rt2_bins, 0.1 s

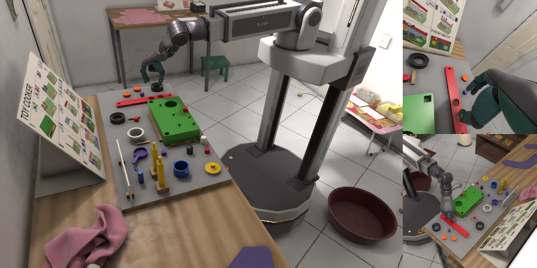R 622 -207 955, -1 1 -100, 53 -85 -1, 43, tips 15 18 122, 23 77 123, 6 77 123, -8 31 78, -18 32 70. Base. Camera 1080 712 1473, -49 -62 -61, -80 59 4

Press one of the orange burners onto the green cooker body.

0 131 108 123 128 128 135 136 128 128 128 128 128 128 128 128 128 128 128 128 128 128 128 128 128 128
